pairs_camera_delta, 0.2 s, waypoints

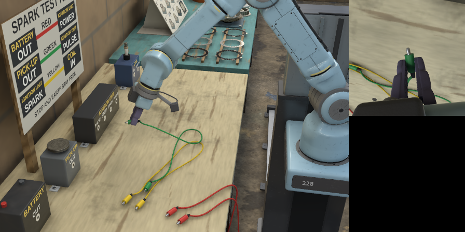R -116 12 1292, -40 83 39, -19 -49 85, 11. Base. Camera 1619, -1 -87 -50

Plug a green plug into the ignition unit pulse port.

position x=-21 y=-14 z=+25 rotation rx=+0.1 ry=+7.8 rz=+4.5 grip=-11 | base forward=+0 left=+0 turn_left=+0.0
